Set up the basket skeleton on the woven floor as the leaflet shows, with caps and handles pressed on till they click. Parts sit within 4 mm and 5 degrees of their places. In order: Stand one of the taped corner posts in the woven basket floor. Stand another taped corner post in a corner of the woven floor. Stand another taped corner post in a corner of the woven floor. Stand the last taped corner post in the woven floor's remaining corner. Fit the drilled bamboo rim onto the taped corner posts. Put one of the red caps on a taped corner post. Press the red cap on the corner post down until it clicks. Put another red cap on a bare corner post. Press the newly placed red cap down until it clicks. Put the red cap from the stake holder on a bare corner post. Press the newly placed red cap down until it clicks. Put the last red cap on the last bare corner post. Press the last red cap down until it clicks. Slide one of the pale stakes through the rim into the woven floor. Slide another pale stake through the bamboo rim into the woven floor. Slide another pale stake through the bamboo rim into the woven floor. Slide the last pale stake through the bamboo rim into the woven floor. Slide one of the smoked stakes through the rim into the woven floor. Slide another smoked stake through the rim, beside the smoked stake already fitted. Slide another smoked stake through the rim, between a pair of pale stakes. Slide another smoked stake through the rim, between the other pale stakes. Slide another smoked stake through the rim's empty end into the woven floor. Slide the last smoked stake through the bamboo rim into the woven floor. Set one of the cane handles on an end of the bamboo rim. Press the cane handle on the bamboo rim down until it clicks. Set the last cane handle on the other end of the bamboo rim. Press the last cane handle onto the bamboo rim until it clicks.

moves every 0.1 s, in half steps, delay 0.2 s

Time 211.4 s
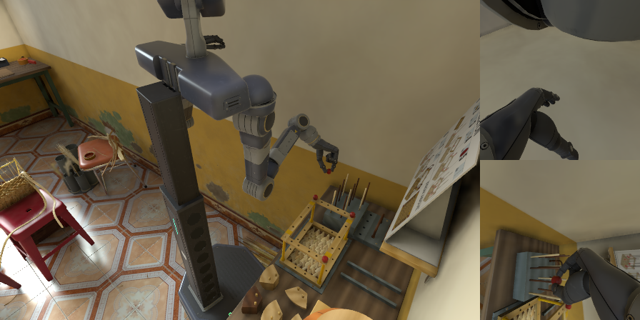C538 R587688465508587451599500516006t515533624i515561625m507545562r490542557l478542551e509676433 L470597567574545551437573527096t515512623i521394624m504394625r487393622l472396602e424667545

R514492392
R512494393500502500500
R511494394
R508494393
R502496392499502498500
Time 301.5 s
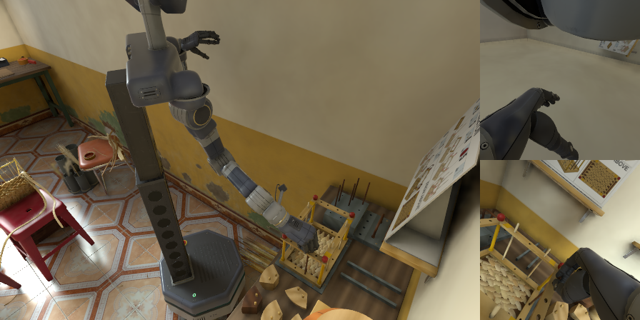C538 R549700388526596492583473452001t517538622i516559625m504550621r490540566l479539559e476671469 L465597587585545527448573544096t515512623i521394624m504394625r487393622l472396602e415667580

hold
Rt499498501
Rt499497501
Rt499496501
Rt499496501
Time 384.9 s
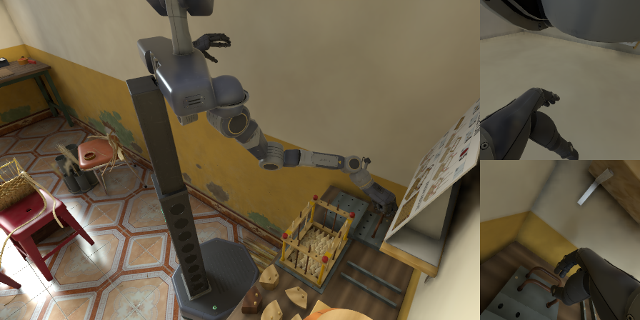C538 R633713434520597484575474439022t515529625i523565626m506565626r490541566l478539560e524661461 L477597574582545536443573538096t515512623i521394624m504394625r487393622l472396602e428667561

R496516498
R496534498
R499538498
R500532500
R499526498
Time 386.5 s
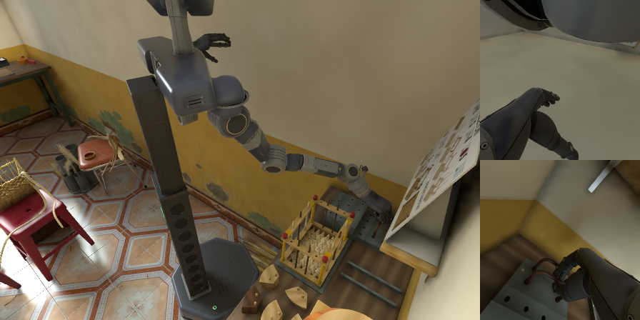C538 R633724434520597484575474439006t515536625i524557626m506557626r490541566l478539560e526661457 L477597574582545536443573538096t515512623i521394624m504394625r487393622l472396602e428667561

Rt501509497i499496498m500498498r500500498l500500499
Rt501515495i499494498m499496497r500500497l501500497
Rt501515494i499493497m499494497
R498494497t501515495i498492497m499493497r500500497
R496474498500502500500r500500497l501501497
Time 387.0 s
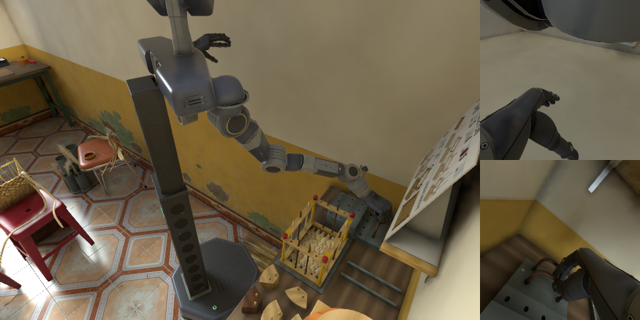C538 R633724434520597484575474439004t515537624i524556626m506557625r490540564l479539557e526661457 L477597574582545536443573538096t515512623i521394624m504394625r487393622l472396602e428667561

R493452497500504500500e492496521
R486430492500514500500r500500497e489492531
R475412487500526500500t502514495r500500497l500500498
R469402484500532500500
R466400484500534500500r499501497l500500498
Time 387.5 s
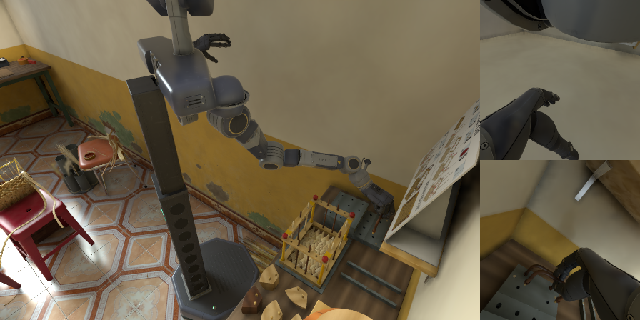C538 R630709432518597482568474431004t515537624i523556625m506556625r491540560l479540554e523660463 L477597574582545536443573538096t515512623i521394624m504394625r487393622l472396602e428667561

R466400484500534500500
R467400481498536501500
R468398480499536503500r500501499l500501499e525462532
R467400481501534502500e526458531
R457412477500536500500
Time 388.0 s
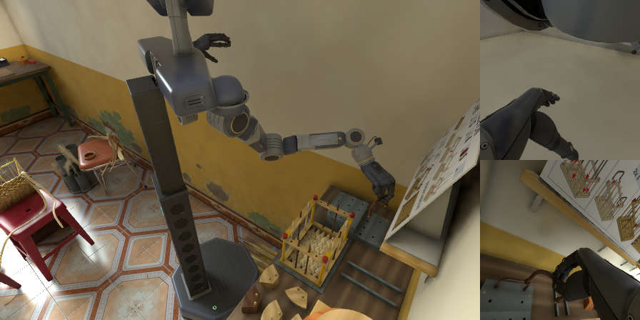C538 R620679427511597477540474412004t515537624i523556625m506556625r490541557l479541552e526654471 L477597574582545536443573538096t515512623i521394624m504394625r487393622l472396602e428667561

R445426469498538501500r500501499l500501499
R428452461498538501500
R414476455500536500500
R409492449500536500500e479516501
R406496448498536501500e478516500
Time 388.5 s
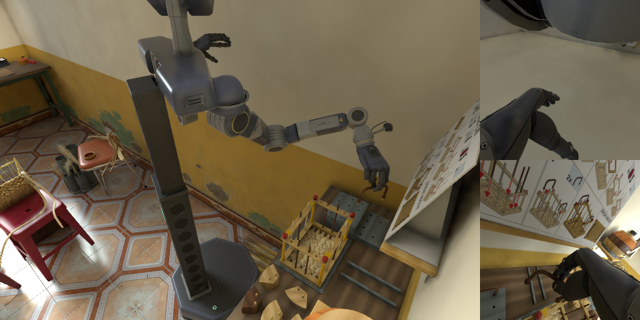C538 R604666419504597474511474404004t515537624i523556625m506556625r490542556l478542551e526651474 L477597574582545536443573538096t515512623i521394624m504394625r487393622l472396602e428667561

R404498450498534501500e478518495
R407500450501534502500
R406502448501536502500
R406502448498536501500
R408508452498536501500
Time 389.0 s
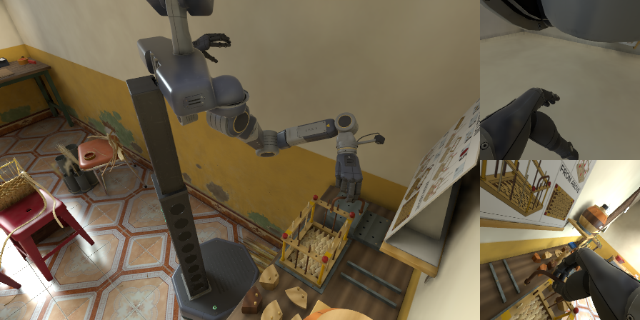C538 R575665405494597475476475406004t515537624i523556625m506556625r490542556l478542551e520656473 L477597574582545536443573538096t515512623i521394624m504394625r487393622l472396602e428667561

R411518452500536500500e487508499
R417528455500536500500e491500508
R425536460499536503500e495496508
R437546464499532503500e497496507
R449554471500526500500e492506498
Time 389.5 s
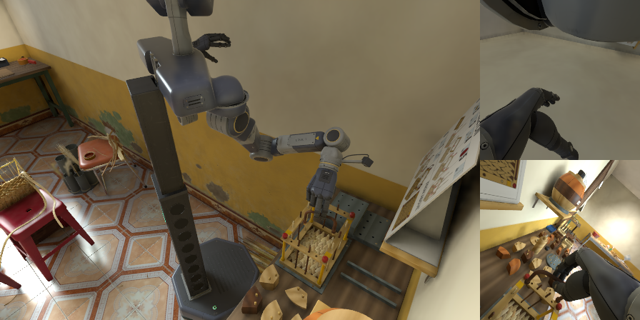C538 R554671394487597478449474418004t515537624i523556625m506556625r490542556l478542551e516659472 L477597574582545536443573538096t515512623i521394624m504394625r487393622l472396602e428667561

R468556483500516500500e485514491
R485548491
R495528496500502500500
hold
hold
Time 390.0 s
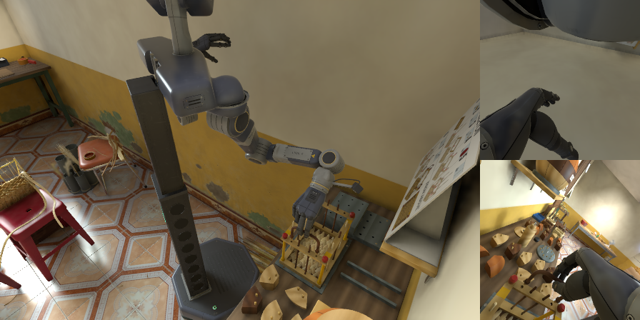C538 R546684390484597479439474426004t515537624i523556625m506556625r490542556l478542551e513661471 L477597573582545536443573538096t515512623i521394624m504394625r487393622l472396602e428667561

hold
R499500498
hold
Rt501514495
hold
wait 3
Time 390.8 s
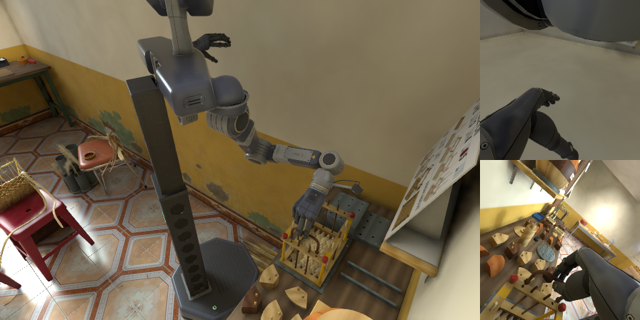C538 R546684391484597480438474426004t515537624i523556625m506556625r490542556l478542551e513661471 L477597574582545536443573538096t515512623i521394624m504394625r487393622l472396602e428667561

hold
R500504500
R503510501498500501500
R502512499
R499512498
R499514498
R499516498
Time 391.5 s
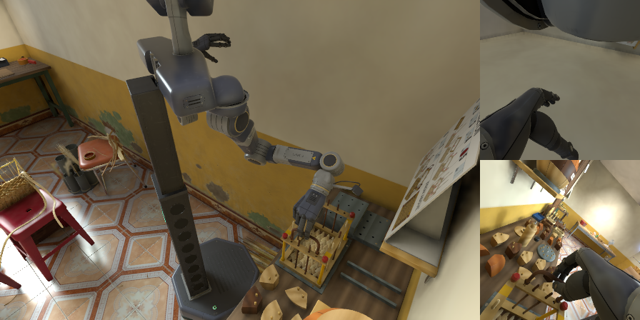C538 R547687391483596479439473426004t515537624i523556625m506556625r490542556l478542551e512662470 L477597574582545536443573538096t515512623i521394624m504394625r487393622l472396602e428667561

R496510498
hold
R499500498
hold
hold
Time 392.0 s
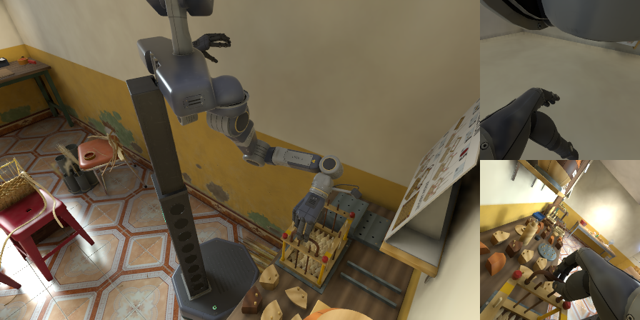C538 R546689391483596479439473426004t515537624i523556625m506556625r490542556l478542551e511663470 L477597574582545536443573538096t515512623i521394624m504394625r487393622l472396602e428667561

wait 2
Rt500507498i500496499m500497499
Rt500499500i500499500m500499500
Rt500498500i500501500m500501500
Rt500498500i500503500m500503500
Rt500497500i500505500m500504500
Rt500493500i500509500m500508500r500499502l500499501
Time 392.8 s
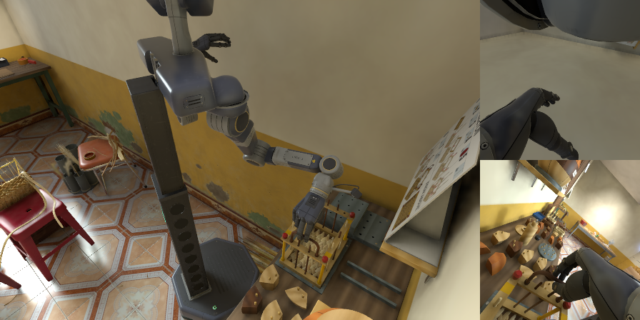C538 R547689391483596479439473426008t515535624i524557626m506557626r490542556l478542551e511663470 L477597574582545536443573538096t515512623i521394624m504394625r487393622l472396602e428667561

Rt500492500i500509500m500508500r500497503l501498505
Rr500498506l500498504
Rm500503500r500499504l501498504
Rr500500503l500499504
Rr500500502l501500504
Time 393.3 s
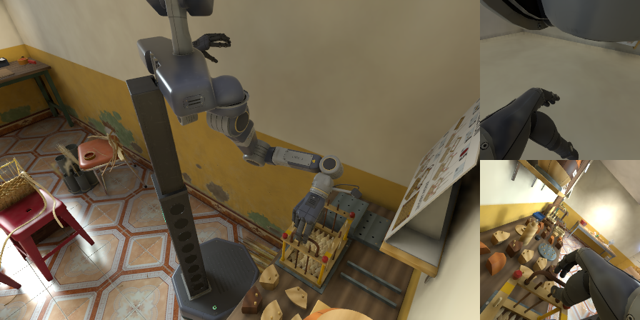C538 R547689391483596479439473426026t515527624i524568626m506567625r490540561l478540555e511663470 L477597574582545536443573538096t515512623i521394624m504394625r487393622l472396602e428667561

Rr500500502
R499490498503500498500r500500502l500500502
R500474500507500496500r500500502
R503472505512500490500r500500502
R505484508520500483500r500500502
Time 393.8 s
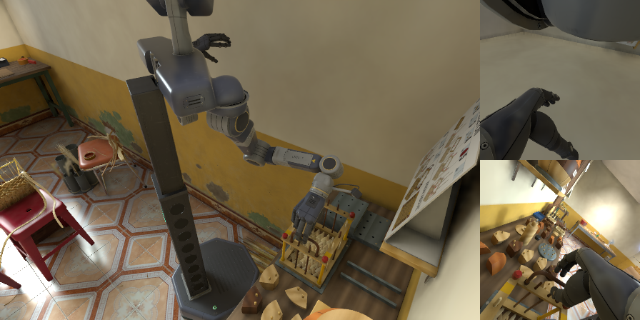C538 R547686391485597481438476425027t515526624i524568626m506567625r490540564l478539559e513662470 L477597574582545536443573538096t515512623i521394624m504394625r487393622l472396602e428667561

R508496509524498482500
R507502507523498483500
R503504505516500488500
hold
hold
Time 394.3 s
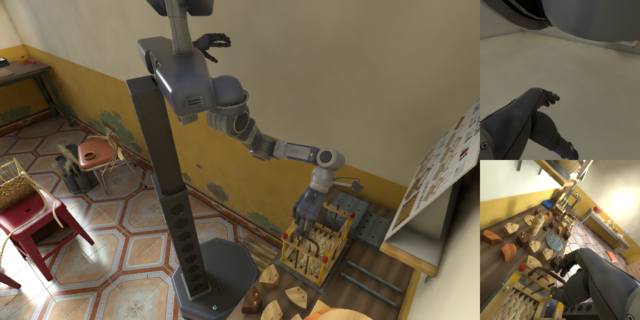C538 R549685394499600498437498422027t515526624i524568626m506567625r490540566l478539559e518658473 L477597574582545536443573538096t515512623i521394624m504394625r487393622l472396602e428667561

R499500498
hold
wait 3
R497506499e499496506
R497514499
R500516500
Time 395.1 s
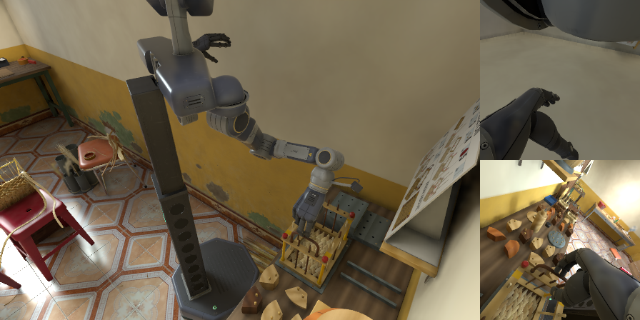C538 R549685394500600500437500422027t515526624i524568626m506567625r490540566l478539559e518657473 L477597574582545536443573538096t515512623i521394624m504394625r487393622l472396602e428667561

R500518500
R502522499m501504502
R503524501m501507504
R503522501m501510505
hold
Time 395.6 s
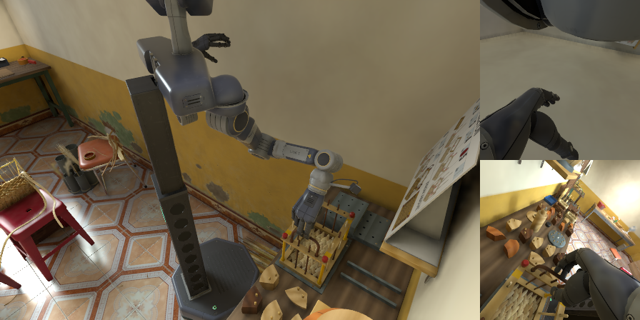C538 R549688395500600499437499423023t515526624i524568626m506561621r490540566l478539559e517658473 L477597574582545536443573538096t515512623i521394624m504394625r487393622l472396602e428667561

Rm501513507
Rm501515509
Ri500499499m501517509
Rm501518510 L501498494
Rm501519509
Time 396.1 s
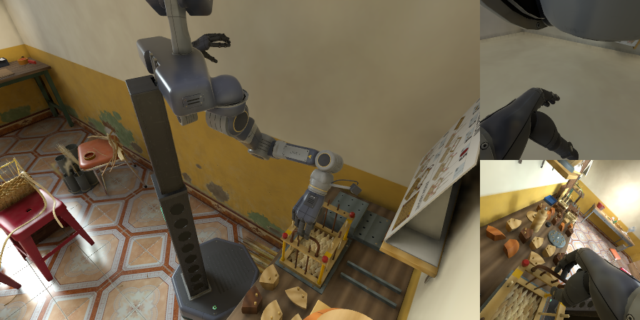C538 R549688395499600499437498422024t515526624i524568626m506561620r490540566l478539559e517658473 L477597574582545536443573538096t515512623i521394624m504394625r487393622l472396602e428667561

Rm501521510
R502520499m501521509
R501514497i500499500m501522509
R500506496
R500500496
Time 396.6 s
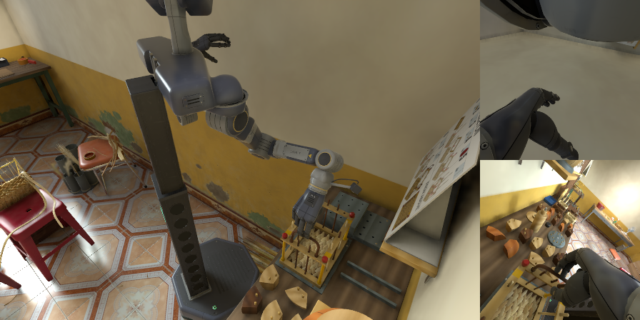C538 R549687395499600499437498423026t515526624i524569625m506565624r490540566l478539559e517658473 L477597574582545536443573538096t515512623i521394624m504394625r487393622l472396602e428667561

R500494496i500497500m500517505
R498480497m500510502
R497466495i500501500m500504500
R496474498i500501500m500492497
Rm500486496
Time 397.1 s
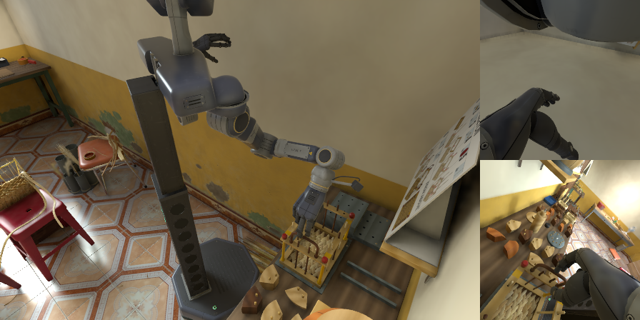C538 R549682394500600500437500423034t515526624i524567625m507584630r490540566l478539559e520656473 L478597573582545536443573538096t515512623i521394624m504394625r487393622l472396602e428667561

Rm500487496
Rm500492497
R501500497
hold
hold
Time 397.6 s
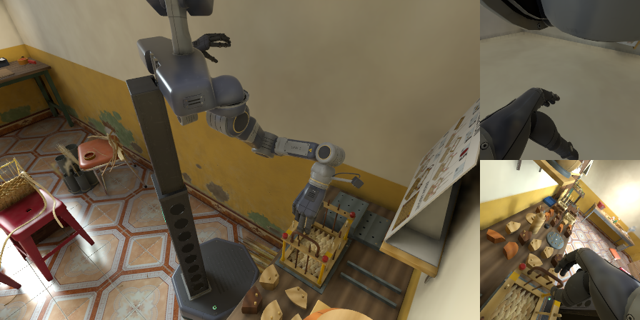C538 R549681395500600500437500422027t514526624i524568625m507568625r490540566l478539559e520656473 L477597574582545536443573538096t515512623i521394624m504394625r487393622l472396602e428667561

hold
hold
R499510498
R499518498
R496520498
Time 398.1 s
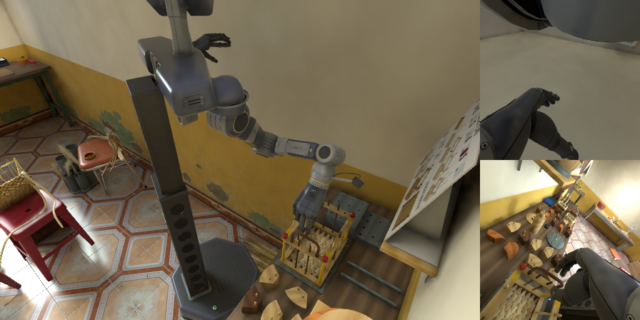C538 R549682395500600500437500422027t514526624i524568625m507568625r490540566l478539559e520656473 L477597574582545536443573538096t515512623i521394624m504394625r487393622l472396602e428667561

R496518498
R499510498
hold
hold
hold
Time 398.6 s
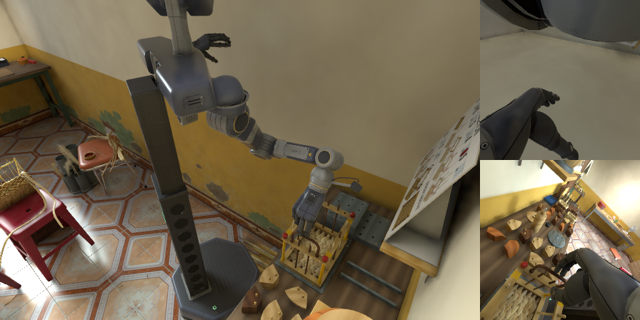C538 R549685394500600500437500422027t514526624i524568625m507568625r490540566l478539559e518657473 L477597574582545536443573538096t515512623i521394624m504394625r487393622l472396602e428667561

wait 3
R500508500
R503514501
R503514501
R501516502
R501522502502500499500
R503526501m500501501
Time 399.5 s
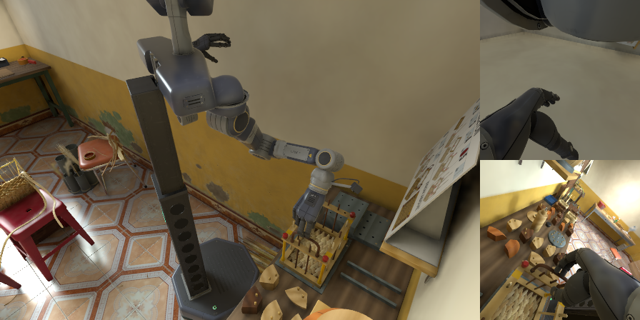C538 R550686395500600499437499423026t514526624i524567625m506567624r490540566l478539559e517658473 L477597574582545536443573538096t515512623i521394624m504394625r487393622l472396602e428667561

R503532501m500502502
R506536501i500503502m500503503
R507536503i500505503m500505504
R507536503i500506503m500506504
Ri500507503m500507504
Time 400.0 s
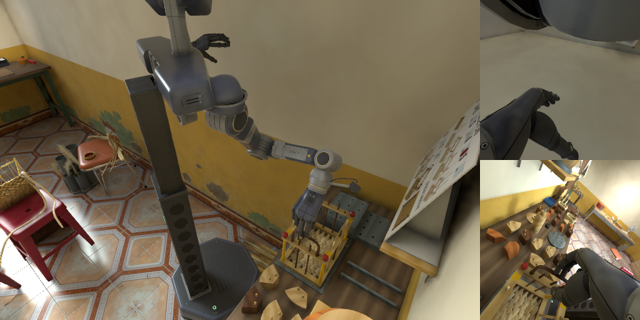C538 R549687395500600496436497423023t515526624i524564623m506564623r490540566l478539559e516658473 L477597574582545536443573538096t515512623i521394624m504394625r487393622l472396602e428667561

Ri500508503m500508504
Ri500509503m500509505
Ri500509503
Rm501509505
Ri501508503
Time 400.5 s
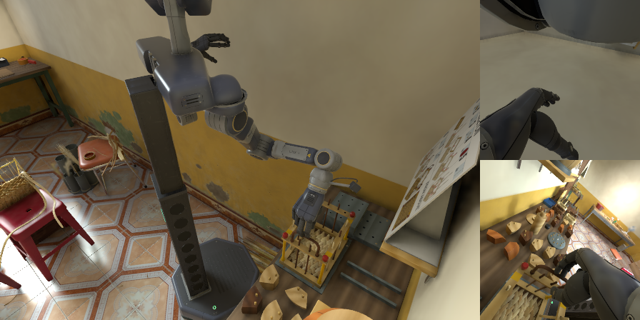C538 R549687395500600495437496423025t515526624i523566625m506566624r490540566l478539559e516659473 L477597574582545536443573538096t515512623i521394624m504394625r487393622l472396602e428667561

Ri501508503
hold
hold
R503534501i500507501
R502526499
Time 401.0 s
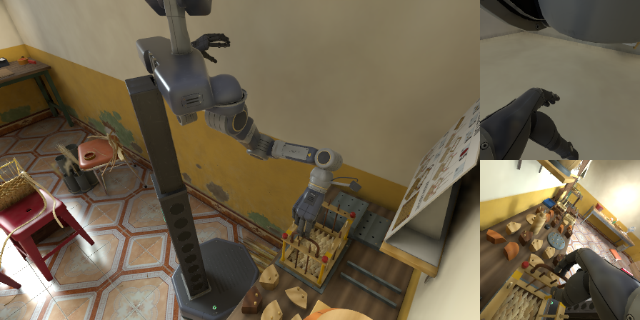C538 R550686395500600495437496423028t515526624i524568627m507569625r490540566l478539559e516658473 L477597574582545536443573538096t515512623i521394624m504394625r487393622l472396602e428667561

R503518498i500506500
R502508496i500500499
R499498498i500495498m500508505
R497490499i500494499
R499478498e511488507
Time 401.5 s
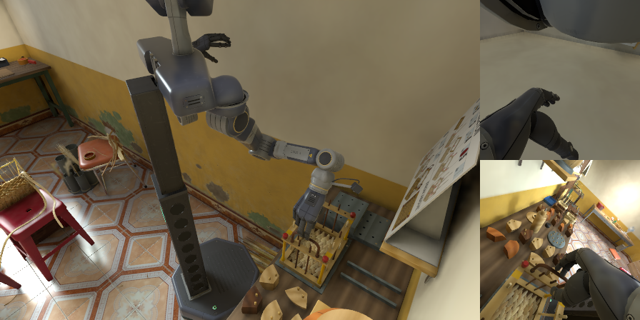C538 R550686395499600499437499423030t515526624i524572626m506570627r490540566l478539559e517658473 L478597573582545536443573538096t515512623i521394624m504394625r487393622l472396602e428667561

R498468497m500500499e517484508
R498478497m500495497
Rm500494497
R499500498
Rm500498499
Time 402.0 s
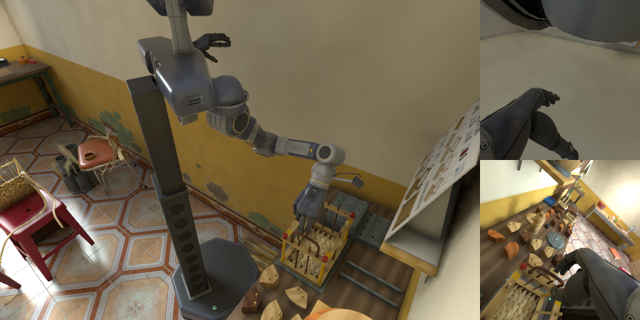C538 R550681395500600500437500423028t514526624i524568626m506569626r490540566l478539559e520656474 L477597574582545536443573538096t515512623i521394624m504394625r487393622l472396602e428666561

hold
hold
hold
R499502498
hold
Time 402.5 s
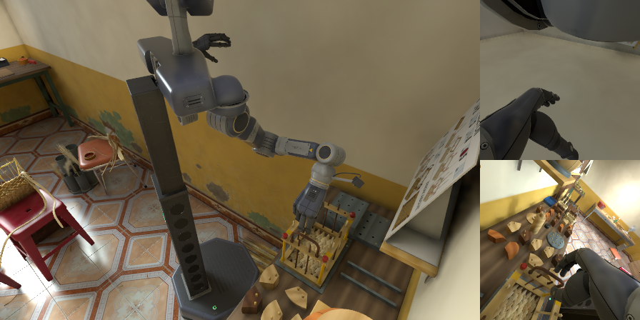C538 R550681395500600500437500423027t514526624i524568626m506568625r490540566l478539559e520656474 L477597574582545536443573538096t515512623i521394624m504394625r487393622l472396602e428666561

hold
hold
R525500510497488499500t501503499i500497499m500498499
R552500519494474499500t501509498i499494498m500495498r500501498l501500499
R567502524494468499500t501503499i500497499m500498499r500501500l501500500
R574506527494464499500t501508498i499496499m500496499r500500498l500500498
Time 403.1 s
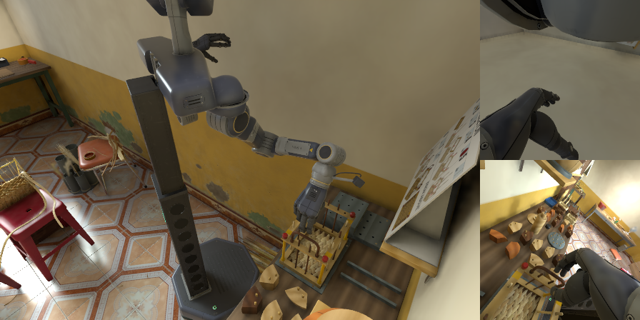C538 R554681396501600498442499419025t515527624i524567625m506567625r490540566l478539559e519656474 L477597573582545536443573538096t515512623i521394624m504394625r487393622l472396602e428667561

R575512528493464500500t501513496i499493499m500494498r500500497l500500497
R574516527493464500500t501515496i499493498m500493498l501500497
R573522525494464499500t499492503i501504502m500503502r500500502l500500502e493504500
R571526526493464497500i501507502r500500502l500500502e494504499
R572528528493462497500t499486504l500500503e494508494
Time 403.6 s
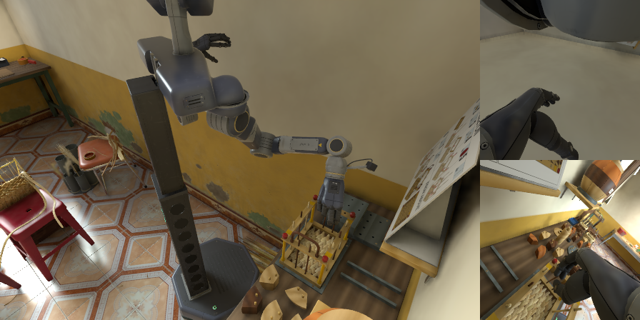C538 R575684404502600492473493404000t516543620i522558623m506559622r490540562l479539556e517657474 L478597574582545536443573538096t515512623i521394624m504394625r487393622l472396602e428667561

R571528526493462497500r500500501e499508491
R570530524493464497500
R571530526494464499500
R570530524494464499500
R570530524493464497500
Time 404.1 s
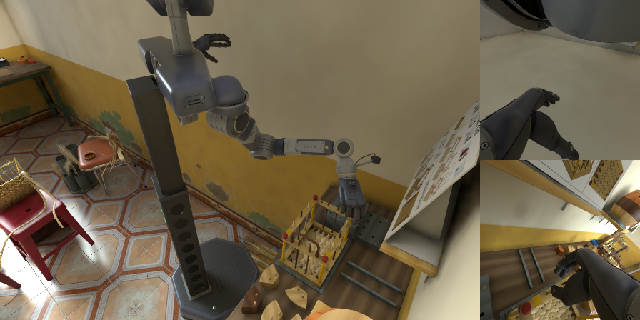C538 R595692411506599487507487401022t515528625i523565625m506565625r490540565l479539560e517659472 L477597574582545536443573538096t515512623i521394624m504394625r487393622l472396602e428667561

R572528523493464497500
R570528524493464497500
R567530524493464497500e521496489
R566530522494464499500
R563530521494466499500
